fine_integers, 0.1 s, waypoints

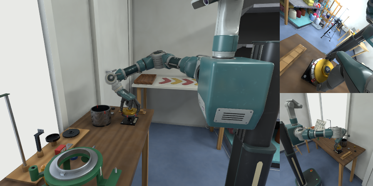R 456 -295 74, -1 1 -100, -100 3 1, 88, tips 15 -5 124, 24 98 126, 6 98 125, -10 43 56, -22 42 51. Base. Camera 236 613 469, 16 -94 -29, -99 -17 0
45599,-29541,7449,21855,-22537,-234,8795,1504,-461,12422,2415,9837,12561,600,9831,12514,-981,4317,5567,-2194,4151,5093,0,0,0

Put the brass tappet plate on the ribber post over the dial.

45572,-29533,7389,21824,-22492,-60,9600,1504,-1061,12322,2408,10342,12557,598,10601,12506,-981,4117,6168,-2094,3951,5593,-60,13,-7
